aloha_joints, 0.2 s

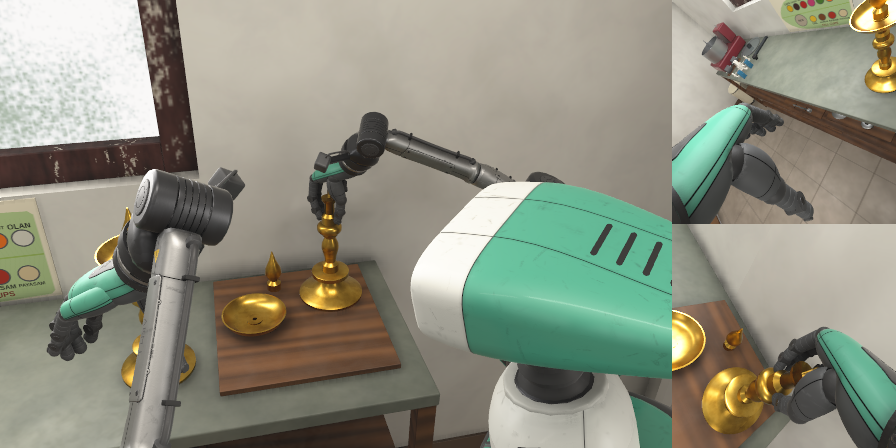R joints 110 85 -71 105 70 -87 44, 529 -463 984, -1 0 -100, 89 -46 -1, 23, tips 10 27 124, 24 64 124, 6 66 125, -10 40 62, -21 39 56. L joints 117 36 -52 100 72 -114 53, 520 133 1137, 0 0 -100, -100 0 0, 96, tips 15 12 123, 21 -106 124, 4 -106 125, -13 -107 122, -28 -104 102. Torso joints 137. Base. Camera 143 514 1568, 31 -81 -50, -94 -35 -1
[2.049, 0.627, -0.910, 1.741, 1.257, -1.996, 0.925, 1.00, 0.015, 0.012, 0.123, 0.021, -0.106, 0.124, 0.004, -0.106, 0.125, -0.013, -0.107, 0.122, -0.028, -0.104, 0.102, 1.915, 1.490, -1.237, 1.834, 1.224, -1.510, 0.761, 0.23, 0.010, 0.027, 0.124, 0.024, 0.064, 0.124, 0.006, 0.066, 0.125, -0.010, 0.040, 0.062, -0.021, 0.039, 0.056, 0.137, 0.000, 0.000, 0.000]

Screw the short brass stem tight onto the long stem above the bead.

[2.049, 0.627, -0.910, 1.741, 1.257, -1.996, 0.925, 1.00, 0.015, 0.012, 0.123, 0.021, -0.106, 0.124, 0.004, -0.106, 0.125, -0.013, -0.107, 0.122, -0.028, -0.104, 0.102, 1.912, 1.459, -1.234, 1.839, 1.161, -1.584, 0.897, 0.07, 0.020, 0.060, 0.112, 0.022, 0.051, 0.120, 0.005, 0.049, 0.118, -0.010, 0.040, 0.059, -0.021, 0.039, 0.054, 0.137, 0.000, 0.000, 0.000]
